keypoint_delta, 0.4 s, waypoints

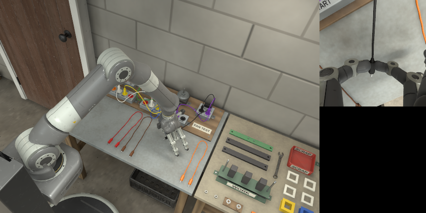R 125 1238 823, 11 99 -3, 55 -8 -83, 5, tips 0 -16 158, 30 112 167, 0 12 160, -30 111 168. Base. Camera 1289, 5 77 64, 100 -6 0

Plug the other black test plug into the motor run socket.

R482461479552480558547484568t500507496i500492505m500489494r500494504 B500500500
